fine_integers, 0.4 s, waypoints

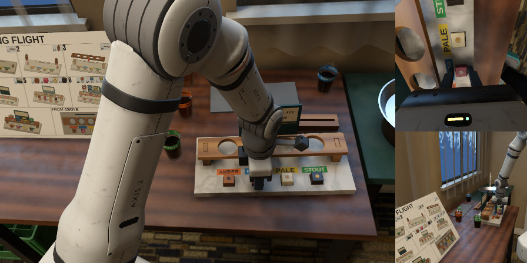R 468 -99 35, 0 0 -100, -90 -45 0, 35. Base. Camera 31 -256 789, 52 37 -77, 47 -88 -10
46847,-9925,3479,26684,-16533,76,3453,0,0,0

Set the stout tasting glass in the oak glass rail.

46712,-9598,5564,26611,-16649,76,3453,22,0,0
